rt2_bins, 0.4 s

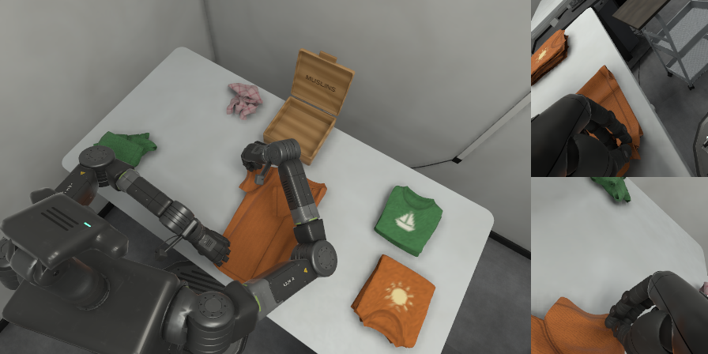R 538 -155 66, -1 0 -100, 29 96 0, 0, tips 15 51 120, 24 52 125, 4 56 126, -13 49 121, -27 50 110. L 222 -127 40, 0 1 -100, 29 96 1, 0, tips 19 -47 121, 23 -60 126, 5 -51 123, -12 -50 122, -28 -52 110. Base. Camera 91 -338 1072, 39 12 -91, 28 -96 -1

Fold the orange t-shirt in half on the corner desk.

0 119 101 154 128 128 128 255 128 128 128 128 128 128 128 128 128 128 128 128 128 128 128 126 119 138 128 128 128 255 128 128 128 128 128 128 128 128 128 128 128 128 128 128 128 128 128 128
